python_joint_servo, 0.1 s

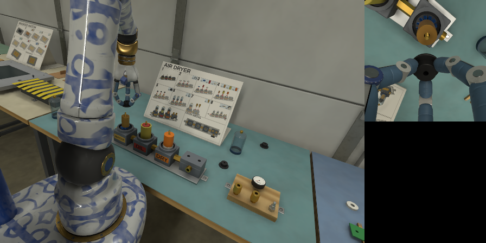R joints -12 11 20 108 -4 61 -62, 405 201 169, 1 1 -100, -11 99 1, 22, tips 0 -18 146, 18 10 147, -16 10 147. Torso joints 507. Base. Camera -152 -301 510, 80 36 -48, 47 -87 13
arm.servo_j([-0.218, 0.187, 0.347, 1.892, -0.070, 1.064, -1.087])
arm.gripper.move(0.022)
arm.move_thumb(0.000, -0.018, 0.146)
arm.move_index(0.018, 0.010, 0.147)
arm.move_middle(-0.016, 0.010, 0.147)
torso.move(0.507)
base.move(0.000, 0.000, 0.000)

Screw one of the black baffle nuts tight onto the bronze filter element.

arm.servo_j([-0.191, 0.124, 0.359, 1.956, -0.044, 1.069, -1.223])
arm.gripper.move(0.008)
arm.move_thumb(0.000, -0.002, 0.138)
arm.move_index(-0.004, -0.003, 0.134)
arm.move_middle(0.005, -0.003, 0.134)
